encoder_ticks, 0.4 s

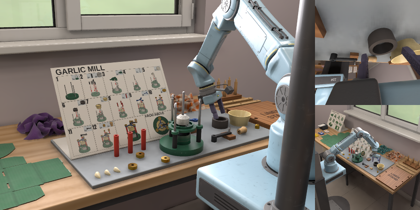R joints 17 56 6 88 -42 66 -45, 559 -176 827, -33 -19 -92, 50 -86 0, 72. Torso joints 531. Base. Camera -412 693 1252, 81 -50 -29, -52 -85 1
2246,2680,2111,3049,1570,2795,1541,72,531,0,0,2048

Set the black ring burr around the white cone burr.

2246,2698,2109,3046,1572,2776,1551,72,531,0,0,2048
